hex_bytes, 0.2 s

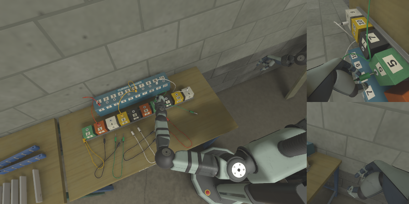R 621 840 666, -56 82 -14, -24 1 97, 15, tips 13 20 104, 12 59 106, 6 36 62, -8 34 55. L -49 993 530, -60 64 48, -62 0 -79, 12, tips 13 -23 104, 13 -58 105, 5 -37 55, -9 -36 49. Base. Camera 1915, -6 89 46, 100 6 0

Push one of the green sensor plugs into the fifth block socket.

8057FB7FF800800800CFF8008008008008008008008008008008008007F58017F880E80B7EECF880181080680381780580080682580080A820800800800
